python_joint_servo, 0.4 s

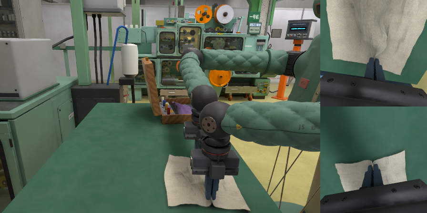R joints 93 8 -99 97 -89 81 2, 669 217 27, 0 0 -100, -100 6 0, 3. L joints 106 67 -116 115 90 -78 -47, 679 406 26, 0 1 -100, -100 6 0, 2. Torso joints 548. Base. Camera 838 861 414, -5 -95 -31, -100 4 2
right.servo_j([1.620, 0.135, -1.728, 1.688, -1.549, 1.415, 0.033])
right.gripper.move(0.003)
left.servo_j([1.851, 1.171, -2.019, 2.007, 1.576, -1.356, -0.814])
left.gripper.move(0.002)
torso.move(0.548)
base.move(0.000, 0.000, 0.000)

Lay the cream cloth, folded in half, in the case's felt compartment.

right.servo_j([1.693, 0.162, -1.641, 1.699, -1.434, 1.499, 0.014])
right.gripper.move(0.000)
left.servo_j([1.947, 1.171, -1.950, 2.003, 1.701, -1.503, -0.828])
left.gripper.move(0.004)
torso.move(0.551)
